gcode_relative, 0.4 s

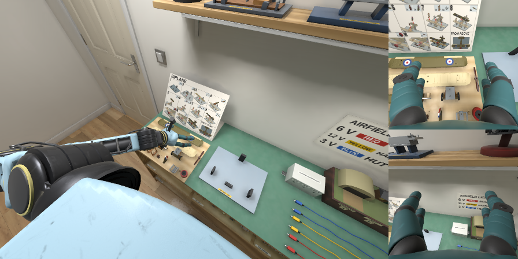R 443 -305 589, 94 18 -29, 17 -98 -5, 112, tips 19 -66 131, 19 66 131, -19 66 131, -19 -66 131. L 406 315 176, 73 -6 -69, -6 -100 2, 112, tips 19 66 131, 19 -66 131, -19 -66 131, -19 66 131. Base. Head 33 52. Camera 114 41 729, 52 34 -79, 54 -84 0

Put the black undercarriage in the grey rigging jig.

T1 G91 G1 X0.3 Y-0.1 Z-0.1
T2 G91 G1 X-0.4 Y1.9 Z-1.3 A0.2 B0.3 C0.4 S111.7
